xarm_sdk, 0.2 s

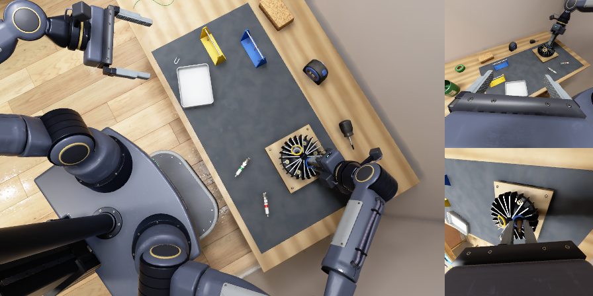R 535 -229 86, -7 41 -91, 4 -91 -41, 19. L 336 216 319, 68 -49 -54, -63 -77 -9, 110. Base. Camera 274 -144 990, 9 12 -99, 79 -61 0
right.set_servo_cartesian([535.3, -229.2, 86.2, -155.9, 2.9, 3.8])
right.set_gripper_position(148)
left.set_servo_cartesian([335.8, 215.7, 319.5, -171.0, -56.6, -46.7])
left.set_gripper_position(850)
base.move(0.0, 0.0, 0.0)

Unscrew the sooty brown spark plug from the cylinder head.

right.set_servo_cartesian([535.6, -228.9, 86.3, -157.1, 8.1, -7.8])
left.set_servo_cartesian([335.9, 215.4, 319.4, -170.9, -56.6, -46.8])
base.move(0.0, 0.1, 0.0)
